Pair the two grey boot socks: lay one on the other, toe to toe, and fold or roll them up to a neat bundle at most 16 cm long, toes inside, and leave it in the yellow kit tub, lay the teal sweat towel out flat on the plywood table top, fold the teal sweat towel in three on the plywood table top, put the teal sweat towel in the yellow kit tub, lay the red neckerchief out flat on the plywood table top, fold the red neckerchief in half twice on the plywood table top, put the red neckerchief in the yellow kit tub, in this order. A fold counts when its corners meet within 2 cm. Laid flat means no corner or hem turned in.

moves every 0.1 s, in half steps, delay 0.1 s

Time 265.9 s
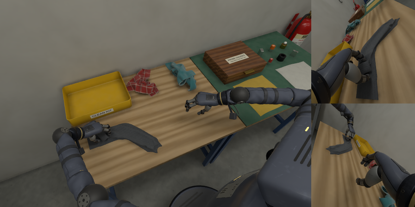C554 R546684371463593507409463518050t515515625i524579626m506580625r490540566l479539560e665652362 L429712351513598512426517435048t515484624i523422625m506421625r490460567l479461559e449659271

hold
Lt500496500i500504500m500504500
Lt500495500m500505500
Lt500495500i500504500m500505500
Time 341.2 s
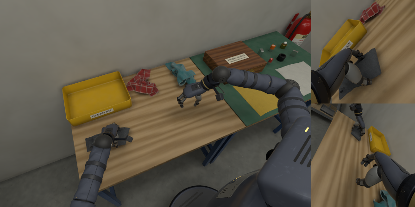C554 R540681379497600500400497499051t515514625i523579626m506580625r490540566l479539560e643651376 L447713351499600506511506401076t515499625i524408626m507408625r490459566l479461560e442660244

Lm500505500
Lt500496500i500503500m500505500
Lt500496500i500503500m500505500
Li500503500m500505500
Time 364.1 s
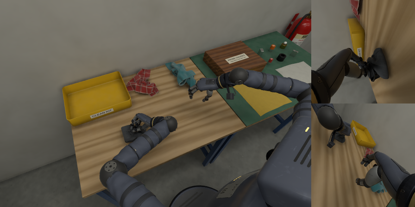C554 R552679388483599504405483527051t515514625i523579626m506580625r490540566l479539560e661648366 L469704358423557471537502407000t514463625i525452625m506449625r490457556l478458551e463659291

L509502504490500522500
L509502504491500520500
L508502502494500517500
L504500501495500511500
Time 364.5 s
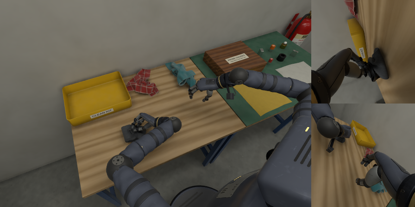C554 R552679388483599504405483527051t515514625i523579626m506580625r490540566l479539560e661648366 L471704359416543468536502407000t514463625i525452625m506449625r490457556l478458551e468660296

hold
hold
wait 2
L502500500t502486495i497506498m499505497r500500501l500500501
L504500501t501497498i500495501m500495499r500501502
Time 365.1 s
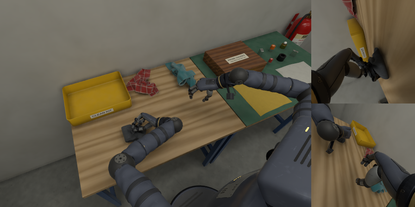C554 R552679388483599504405483527051t515514625i523579626m506580625r490540566l479539560e661648366 L471704359415541467536501407000t514463625i525452625m506449625r490457556l478458551e468660296

L506500501t501510499i501483501m500486500r500501505l501501504
Lt501515500i501481500m500481500r500502505l501502505
L504500501t500515501i499483500m500484501
Lt500508500i499489499m500492500r500500502
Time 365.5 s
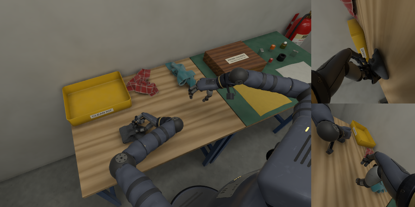C554 R552679388483599504405483527051t515514625i523579626m506580625r490540566l479539560e661648366 L472704359415541467536501407028t515475625i525433626m506431625r490459562l479460556e469660297

L504500501r500500502l500500502
L504500501i500498499r500500502
L504500501r500500502l500500502
L504500501r500500502
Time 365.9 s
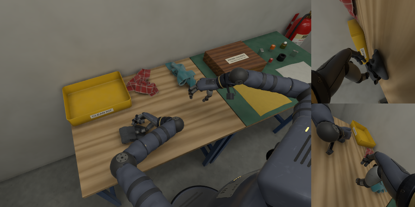C554 R552679388483599504405483527051t515514625i523579626m506580625r490540566l479539560e661648366 L473704360415541467536501407035t515478624i524428625m506429625r490459564l478460558e470660297

L503500503
L503500503r500501501l501501501
L504500501r500501501
hold
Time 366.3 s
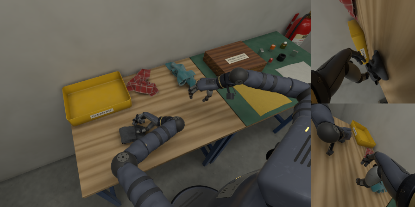C554 R552679388483599504405483527051t515514625i523579626m506580625r490540566l479539560e661648366 L474704360415541467536501407035t515478624i524428625m506429625r490460566l479461560e470660298

L502500500
L502498500
L506490501
L511480505
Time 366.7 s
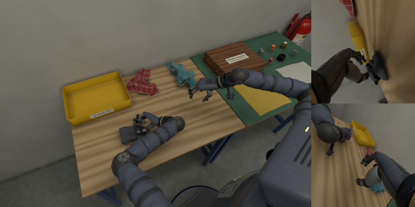C554 R552679388483599504405483527051t515514625i523579626m506580625r490540566l479539560e661648366 L474703360415541467536501407035t515478624i524428625m506429625r490460566l479461560e471660298

L517468506500500498500e505480512
L519460507503500495500t500505500i500495500m500495500e502476509
L506462500505500487500t500513500i500487500m500487500e485480494
L489470487508500477500t500521500i500480500m500479500e463486474
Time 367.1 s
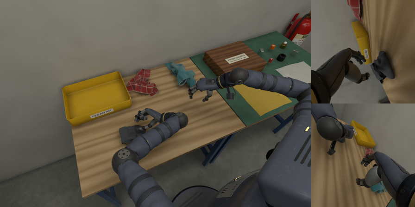C554 R553679388483598504405483527051t515514625i523579626m506580625r490540566l479539560e661647366 L477696361417545469536502407046t515483624i524423625m506423625r490460566l479461560e470656299

L471478476512500470500t500524500i500476500m500476500
L464482472515500467500t501518500i499481500m500478500
L460486471515500467500t500513499
L460486471515500465500i500495499
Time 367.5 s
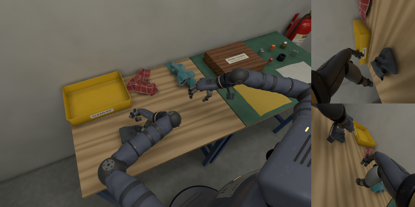C554 R552679388483599504405483527051t515514625i523579626m506580625r490540566l479539560e661648366 L471693356430566474536502407096t515509624i523397625m506395625r490460566l479461560e458655288

L460486471515498465500
L458486471515498465500
L458488471515500465500t500501500
L460488469513500464500e461494420
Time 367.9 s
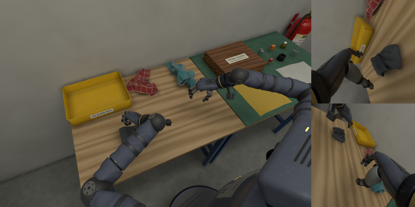C554 R552679388483598504405483527051t515514625i523579626m506580625r490540566l479539560e661648366 L463691350450585483537503407096t515512623i524394624m506394625r490460566l479461560e448656271

L460488469513500466500
L458486471515500467500
L458490471515500465500
L458490471515500465500
